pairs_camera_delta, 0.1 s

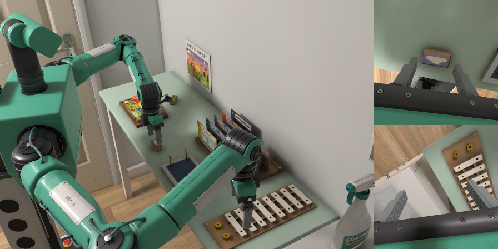R 145 223 1047, 6 82 57, -15 -55 82, 110. L -132 50 1614, 7 82 57, 51 46 -73, 65. Base. Camera 1004, -6 -82 -57

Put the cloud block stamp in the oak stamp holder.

R: position x=+0 y=+0 z=+0 | L: position x=+1 y=+3 z=-1 rotation rx=-0.2 ry=+0.1 rz=-0.1 | base forward=+0 left=+0 turn_left=+0.0
